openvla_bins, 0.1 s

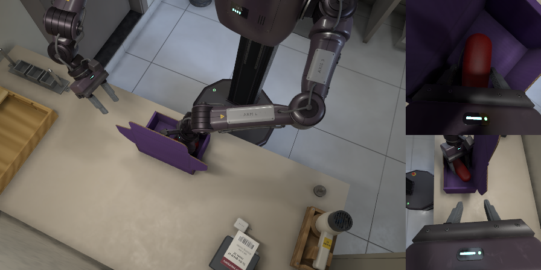R -305 -100 943, 43 68 59, -40 73 -55, 50. L -92 47 1094, -33 41 85, -15 -91 39, 78. Base. Camera 1048, 3 -40 -92

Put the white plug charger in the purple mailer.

128 128 128 128 128 128 115 129 126 124 128 127 126 181 128 128 128
